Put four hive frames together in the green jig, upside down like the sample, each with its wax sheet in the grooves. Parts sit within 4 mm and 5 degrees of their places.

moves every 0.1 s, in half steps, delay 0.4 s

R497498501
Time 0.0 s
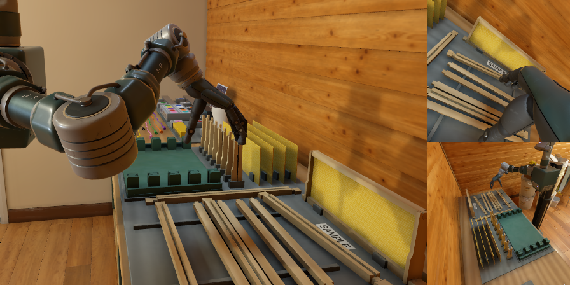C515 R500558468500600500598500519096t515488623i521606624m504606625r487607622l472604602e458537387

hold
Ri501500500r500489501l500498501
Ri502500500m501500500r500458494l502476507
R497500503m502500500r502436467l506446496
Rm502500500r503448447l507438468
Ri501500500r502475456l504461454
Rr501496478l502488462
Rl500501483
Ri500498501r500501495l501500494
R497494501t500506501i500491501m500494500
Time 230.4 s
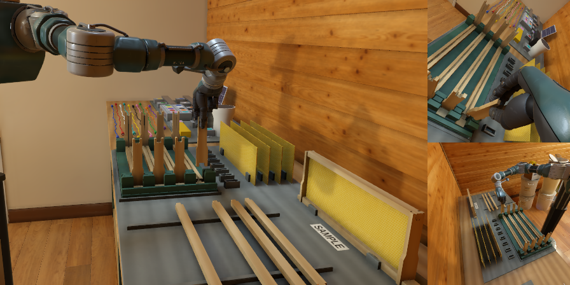C515 R491565537499600503473497596004t515534624i524554625m506553624r490543556l478541551e433513469

R495502503496496501500
R493502502496496501500
R492502504496496501500
R495506503
R497508503498500499500
R497506501
hold
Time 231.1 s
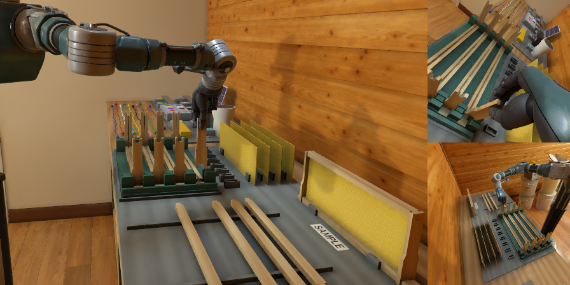C515 R491565537499600501472499596004t515534624i524554625m506553624r490543556l478541551e434512470

hold
Rt499515495i498493497m500491496
hold
hold
R497500501500498500500
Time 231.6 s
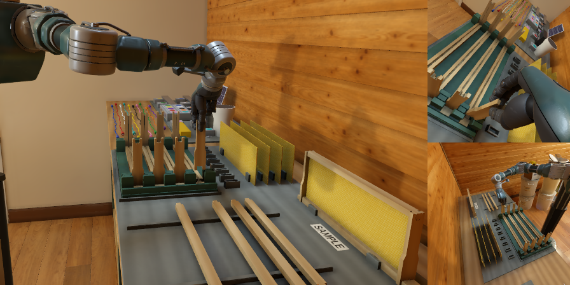C515 R490567537499600499471500596004t515534624i524554625m506553624r490543556l478541551e434512470

R497506501
R497514503
R497520501
R497526501
R498536499
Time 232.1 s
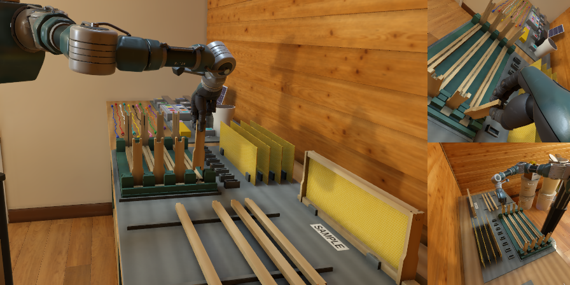C515 R490567537499600500470500595004t515534624i523553625m507553625r490543556l478541551e434512470

R498538499t504516495m498491495
R498534499
R496526501t501513496m498489494e501510503
R494524500e501510503
R494526498e501508503
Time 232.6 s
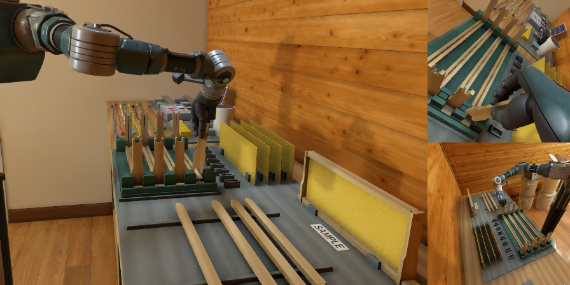C515 R490573537499600500470500595001t513535624i522548623m507553625r490543556l478541551e435512470

R497522497
Rt500515495m501494498
R494518498
hold
R492516498
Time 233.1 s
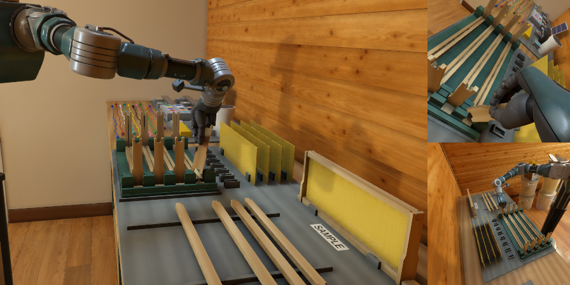C515 R491577537500600500470500595000t517536624i522548623m505551624r490544555l478542550e436514471

R492512498
R494506498
R496502499
R498496499
R497492501
R497488501i500498499m499490495
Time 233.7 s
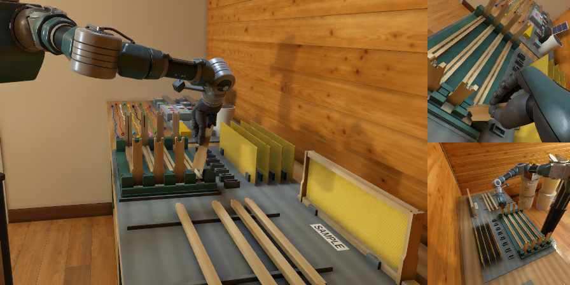C515 R491577537500600499470500595000t517536624i522548623m506552625r490544555l478542550e436514471

R497488501
hold
hold
hold
R497500501501498498500
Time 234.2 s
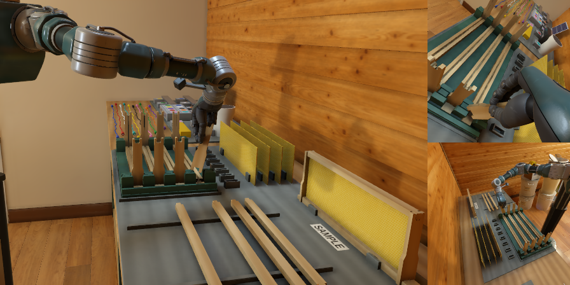C515 R491575537499600499470500595000t517537624i523548623m505553626r490544556l478541551e436513471

R496500501501494496500
R494500500502492494500
R494498500502492494500
R494498500504492495500
R496498501504490495500
R496500499503490497500
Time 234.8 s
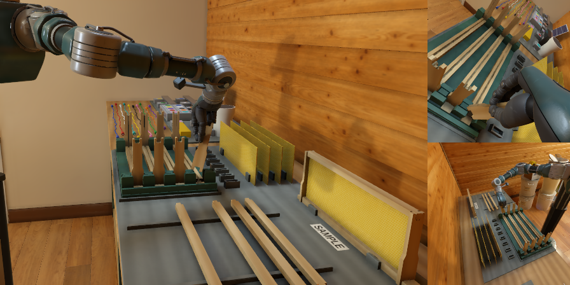C515 R491575537500600500468500595000t517537624i523548623m505553626r490544555l478541551e435513471

R494500498501490496500
R494500500502490494500m500489494
R494498500502490494500
R496498499504492495500
R496498499504492495500
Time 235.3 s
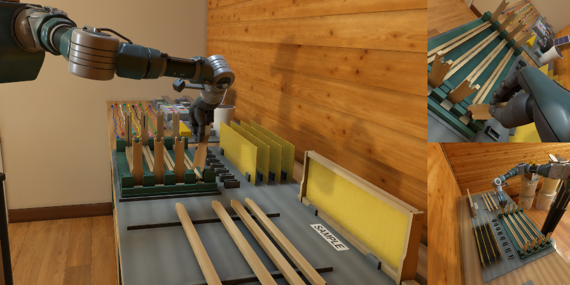C515 R490575537504600503460499592000t517537624i523548623m505553626r490544555l478541551e434514470

R494500498501490496500
R494500500502490494500
R496498501504490495500
R494498500504490495500
R496498501501490496500
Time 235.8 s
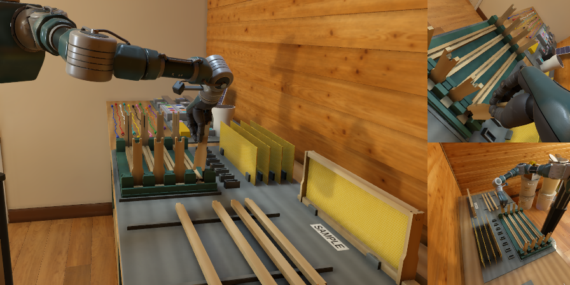C515 R490575536509599506452499588000t517537624i523548623m505553625r490544555l478541551e433515470

R496500501502492494500
R496500501504492495500
R494498498504490495500
R494498498501490496500t498513495
R494500500501492496500
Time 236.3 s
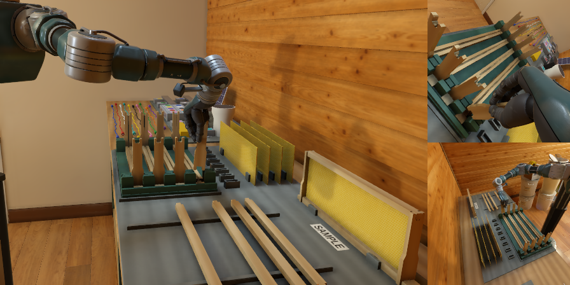C515 R489575536512599509444499583000t517537624i523548623m505553625r490544555l478541551e433515469

R496500501503492497500
R496498501503494497500
R498498499501496496500
hold
R497500501
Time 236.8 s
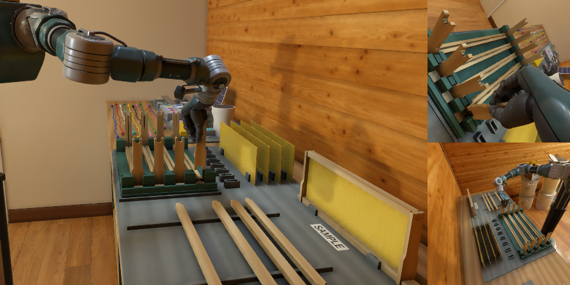C515 R488575536516598513438499578000t517537623i523548623m504553625r490544555l478541551e432516469

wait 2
R497502501500502500500
R497504501500504500500
hold
R497500501500502500500
R497500501t498513496m501488494
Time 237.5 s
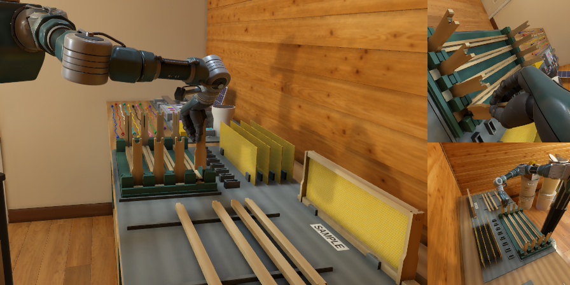C515 R488575536517597515436500576000t517537623i523548623m504553625r490544555l478541551e431516469

hold
hold
hold
R496498501502504501500
R495498503504506501500
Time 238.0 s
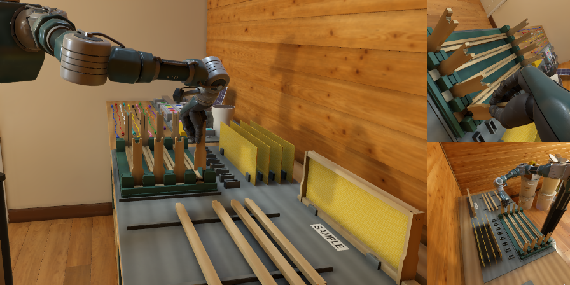C515 R488576535517597514437500578000t517537624i523548623m505553626r490544555l478541551e431517468

R495498503504504499500
R497502501
R497504501
R497506501
R497508501
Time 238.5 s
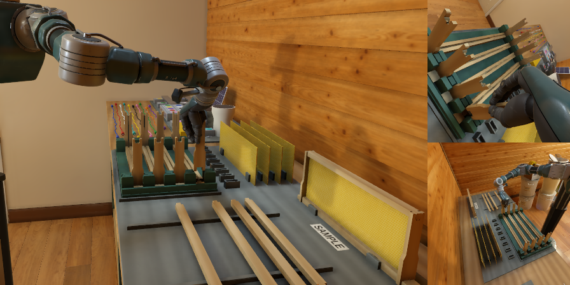C515 R487576536517597515439498579000t517536624i523548623m508553626r490543556l478541551e430517468

R497510501
R499510502
R499508502e506510506
R497504501
Rt499514495
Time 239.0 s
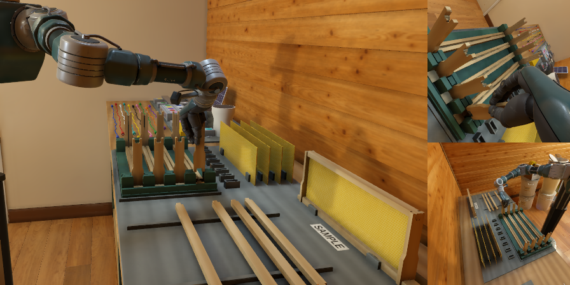C515 R487577536518597516439498580000t517536624i523548623m508553626r490543556l478541551e429518468

hold
hold
R497508501
R497518501
R499524502
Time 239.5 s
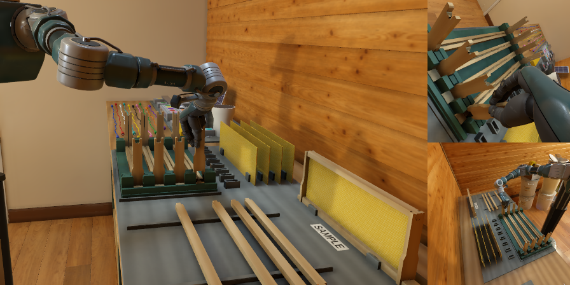C515 R487579536518597516439498580000t517536624i523548623m508553626r490543556l478541551e429519468

R499526504
R497522503
R497518501
R498516499
R497514501
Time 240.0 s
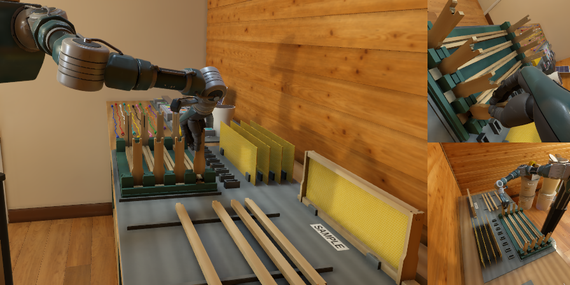C515 R487582536518597516439498580000t518536624i523548623m508553626r490543556l478541551e429519468

R497508501
hold
hold
hold
Rt500507498i500499500m498494497
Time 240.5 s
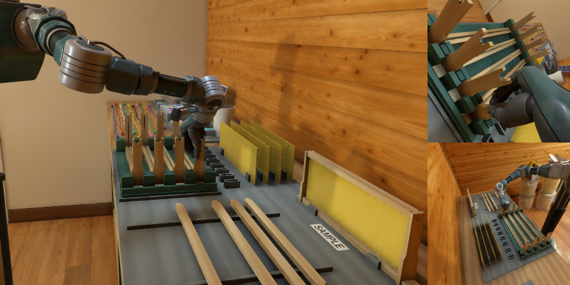C515 R487587536518597516439498580000t518536624i523548623m508553626r490543556l478541551e430520469

R497500501t500499500i500499500m500499500
Ri500501500m500501500
Rt500498500i500502500m501502500
Rt500498500i500503500m500502500
Rt500498500i500504500m500503500
Rt499492500i501511501m500511499r500498503l500499503
Rt498487500i501518502m499516499r500498504
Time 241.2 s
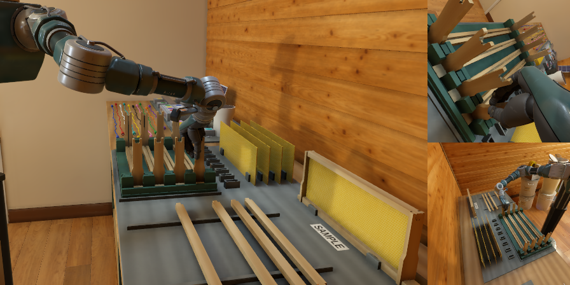C515 R487587536518597517439498580001t518535624i523548623m508554626r490543556l478541551e430520469

Ri501518502r500497509l501498506
R499498502t498494500m499508500l501499505
R500490500i500506501
R500480500r499500507l501500505
R497452503r499500507l500500503
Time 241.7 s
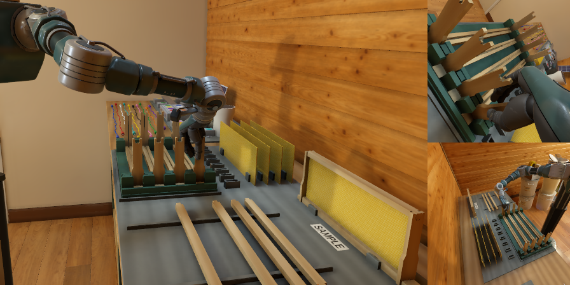C515 R487587536518597516439498580020t517527625i524559624m508565625r490542558l478541553e430520469

R497428503r499501506
R497416503r500500504
R497420501r500501502e501490498
R497442501r500500499e504496501
R499464502r500500498
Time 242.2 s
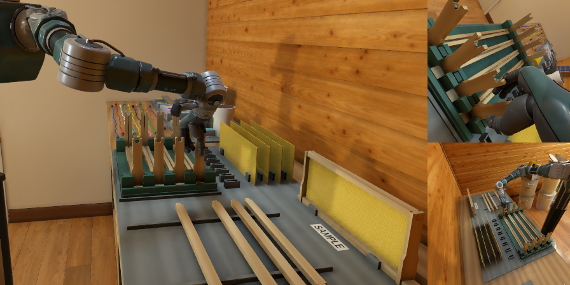C515 R488582536518597516440498580036t515521624i524572626m507572625r490540568l479539560e429519468

R499484502r500500497
hold
hold
hold
Rr501500498 B496496501
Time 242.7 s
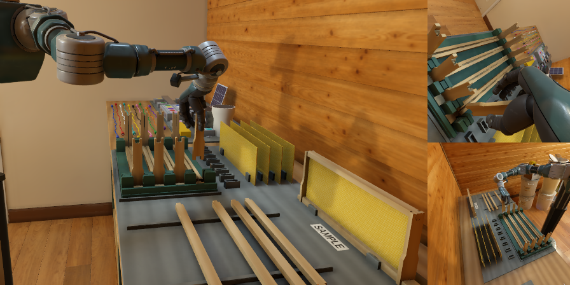C515 R487565536518597516440498580036t515521625i524572626m507572625r490540571l479539560e429516467

B488488505
Rr500500498 B478479510
Rr500500498 B469470514
Rr500500498 B463463517
R497498497500500500500 B459459518
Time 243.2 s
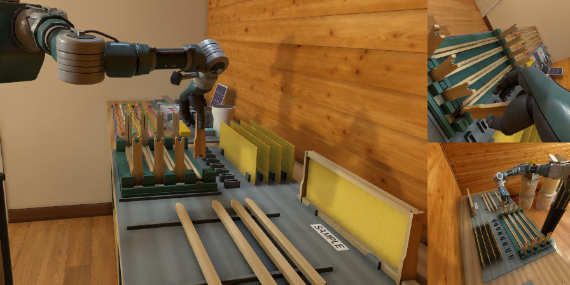C515 R487564536518597516439498580036t515521625i524572626m507572625r490540569l478539560e429516467

B458459519
B460461518
B465465517
R496498505 B471471513
Rr499500500 B479480510
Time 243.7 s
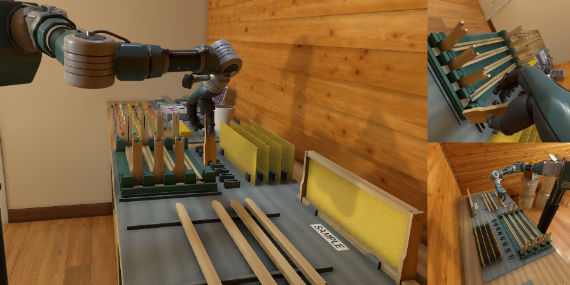C515 R495565520517597517435498576036t515521625i524572626m507572625r490540566l479539560e440516449

B489489505
hold
hold
hold
hold
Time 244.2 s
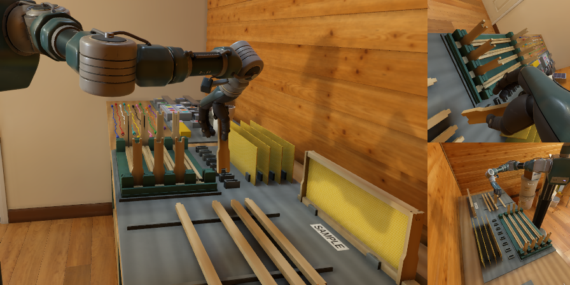C515 R503565505516597518431497573036t515521625i524572626m507572625r490540566l479539560e452516431

hold
hold
Rr501499500
hold
hold
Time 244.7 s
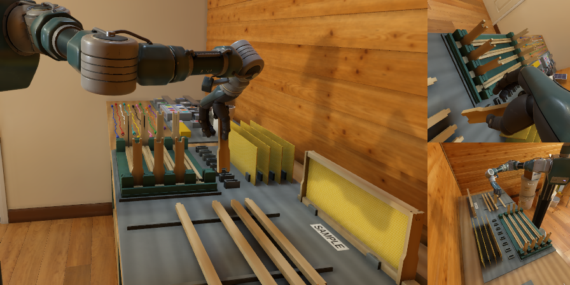C515 R503564506516597518431498572036t515521625i524572626m507572625r490540566l478539560e452516430

hold
Rr500501500
R497500503
R493500508500502500500
R488502517502504501500r499500500
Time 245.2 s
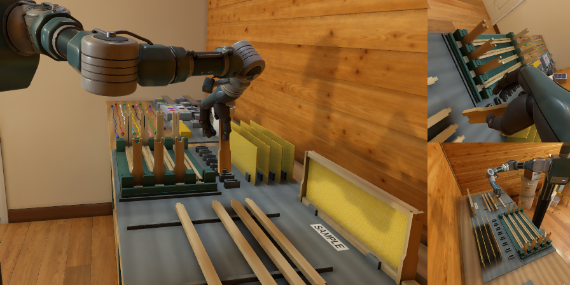C515 R503564505516597518431498572036t515521625i524572626m507572625r491539566l478539560e453516430

R483504528502506501500
R480506538502508501500
R476506543504510501500
R473506544504510501500
R473506544504510501500
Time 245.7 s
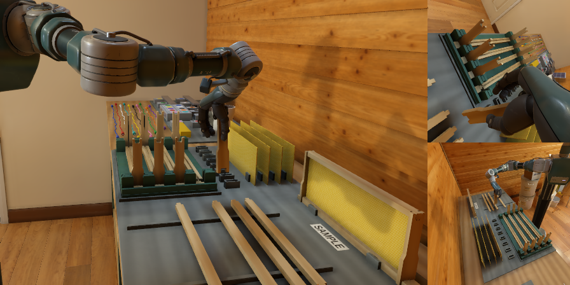C515 R502565507516597519433497574036t515521625i524572626m507572625r490540566l479539560e452516430

R473508546504510501500r500500501
R475508546504510501500
R475508545504510501500
R473508544504510501500
R473508544504510501500r501501500e510506509
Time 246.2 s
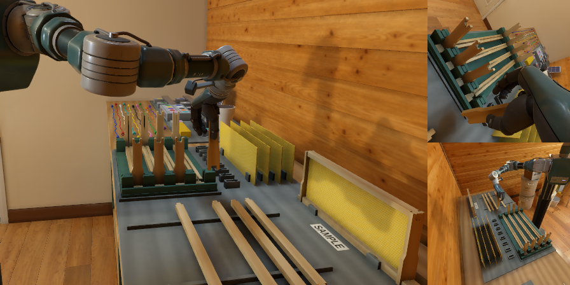C515 R496567518516597520439494579036t515521625i524572626m507572625r490540566l478539560e453516430

R475508545504510501500
R480510538504508501500r500501499
R485516529r500500499
R489516520
R493512515
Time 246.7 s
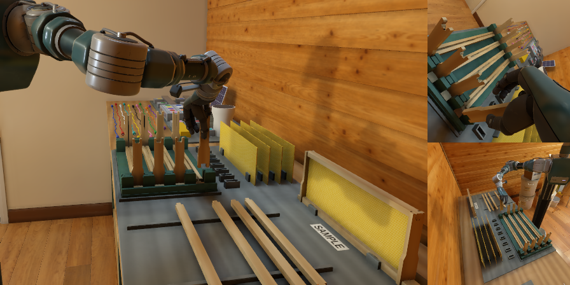C515 R489569530517596521447491584036t515521625i524572626m507572625r490540567l478539560e455516432

R495508509
hold
hold
Rr499499500
hold
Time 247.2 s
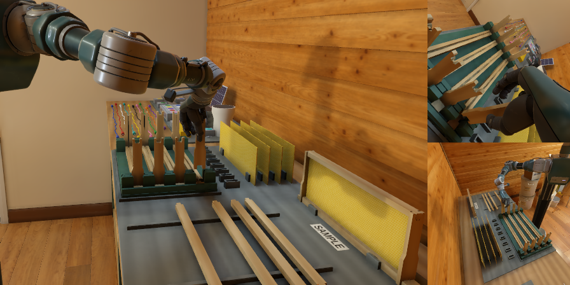C515 R487573536516596522449489586036t515521625i524572626m507572625r490541566l479539560e458516435

hold
hold
R498502499500498500500
R498506499502496501500
R498508499
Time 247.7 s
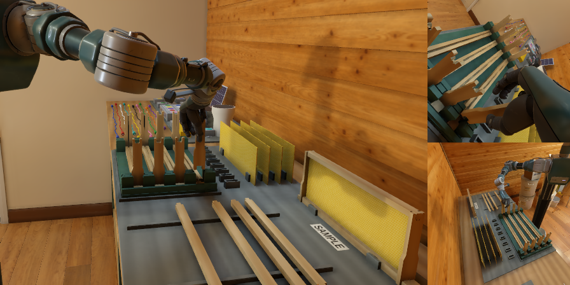C515 R487573536516596522449489586036t515521625i524572626m507572625r490540566l478539560e458515435

R498508499r501500500
R497508501
R497510501
R497512501
R498512499
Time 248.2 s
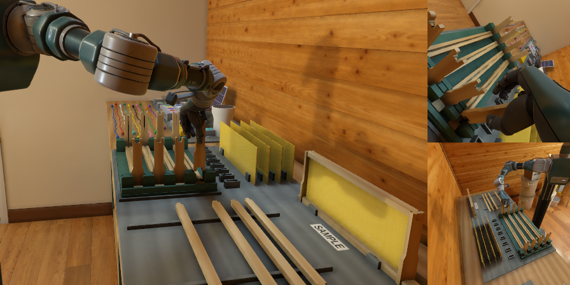C515 R487575536516596523448488585036t515521625i524572626m507572625r490540566l478539560e459516435

R498508499r500501500
hold
hold
Rr499500500
Rt500498500i500502500m500502500
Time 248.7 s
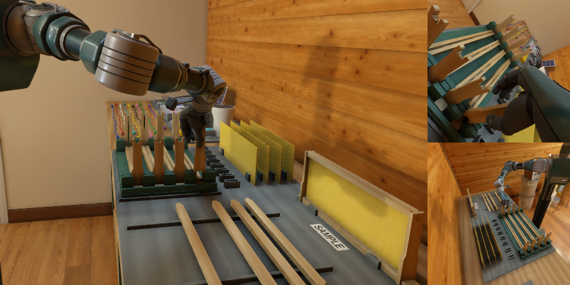C515 R487578536516596523448488585036t515521625i524572626m507572625r491540566l478539560e459516435

R497504501t500492500i500508500m500508500
R497510501t500489500i500511500m500511500
R497516501
R497518501
R497516501
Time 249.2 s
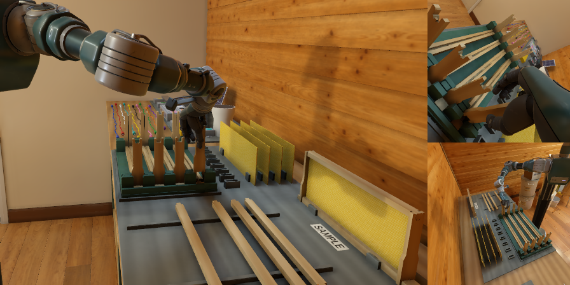C515 R487578536516596523448488585038t515520625i524573626m507573625r490541566l478539560e459516435

R496514501
R497512501
R497510501r501499500
R497510501
R498508499
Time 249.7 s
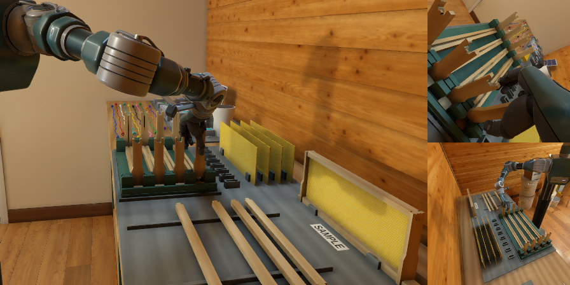C515 R487582536516596523448488585058t515510625i524583626m507584625r490540566l478539560e460516436

R498504499
hold
hold
R497498503r499501500
R496498507
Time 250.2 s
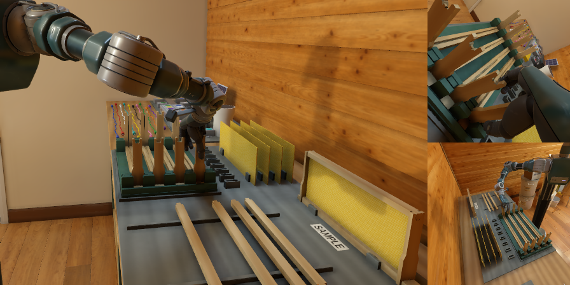C515 R487585536516596523448488585058t515510624i524583626m507584625r491540566l478539560e460517437

R495498509
R496498507
R496498507
R495498509
hold
hold
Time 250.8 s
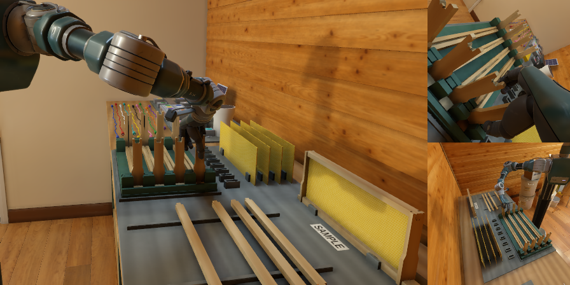C515 R486585537516596523448488585058t515510624i524583626m507584625r490540566l478539560e461516437

hold
R496496505
R496496507
R497496510
R497496510
R496494507
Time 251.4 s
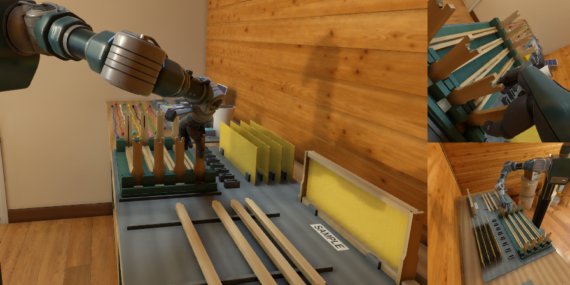C515 R486585538516596523448488585058t515510624i524583626m507584625r490540566l478539560e461516438

R496496507e501506503
hold
R497498501
hold
hold
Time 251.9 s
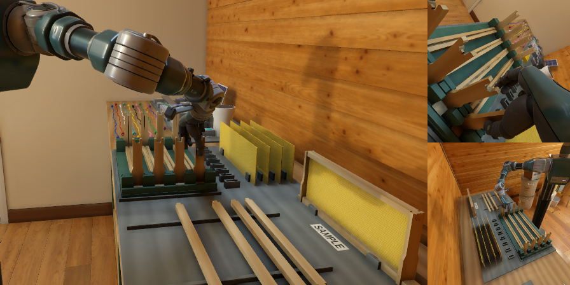C515 R486584540516596523448488585058t515510624i524583626m507584625r490540566l478539560e463516439

R496494499
R497488495
R500480494
R501472492
R501460490
